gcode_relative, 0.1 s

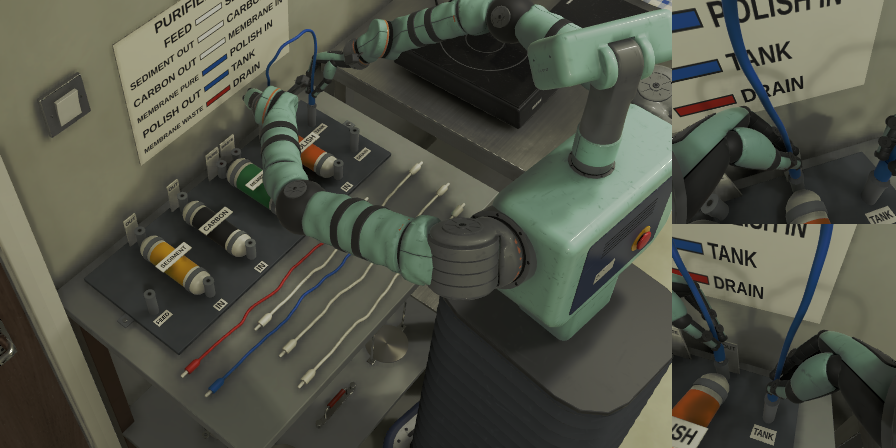R 683 -37 111, -1 57 -82, 100 1 0, 3, tips 13 31 105, 18 44 106, 3 48 106. L 700 68 114, 16 -55 -82, -96 -27 0, 2, tips 13 -32 106, 19 -44 106, 3 -48 105. Base. Camera -360 891 1411, 45 -43 -78, -68 -73 2

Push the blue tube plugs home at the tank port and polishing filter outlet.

T1 G91 G1 X0.4 Y-0.2 Z-3.4 A0.0 B0.0 C0.0 S0.0
T2 G91 G1 X0.8 Y0.3 Z-2.9 A0.0 B0.0 C0.0 S0.0
T2 M100 (thumb) 0.2 -2.3 0.3
T2 M100 (index) -0.7 2.1 0.0
T2 M100 (middle) 0.0 2.2 -0.2
